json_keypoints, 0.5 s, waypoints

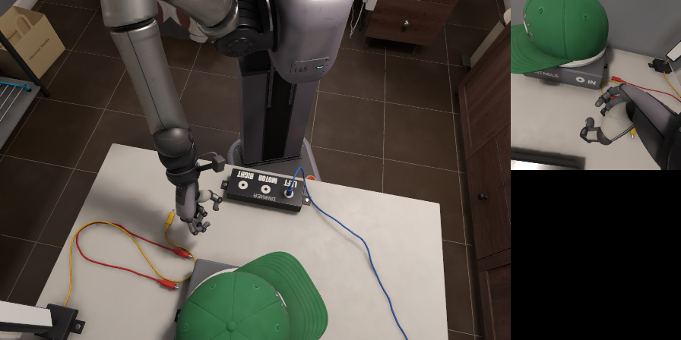R 401 -270 77, 13 56 -82, 72 -62 -32, 15, tips 14 20 90, 14 59 91, 5 37 62, -8 34 55. Base. Camera 652 -241 755, -45 10 -89, 19 98 2
{"arm": {"points": [385.6, -337.3, 175.7, 388.3, -259.4, 82.9, 413.1, -280.9, 72.0], "thumb": [14.0, 20.4, 90.3], "index": [14.4, 58.6, 91.2], "middle": [5.2, 36.6, 62.5], "ring": [-8.1, 34.1, 55.5]}, "base": [0.0, 0.0, 0.000]}

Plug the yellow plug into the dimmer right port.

{"arm": {"points": [391.6, -353.3, 173.7, 389.7, -278.1, 78.6, 419.3, -294.9, 71.1], "thumb": [13.7, 20.3, 90.6], "index": [13.8, 58.7, 91.2], "middle": [5.2, 36.5, 62.5], "ring": [-8.2, 34.0, 55.2]}, "base": [-0.1, 0.1, 0.000]}
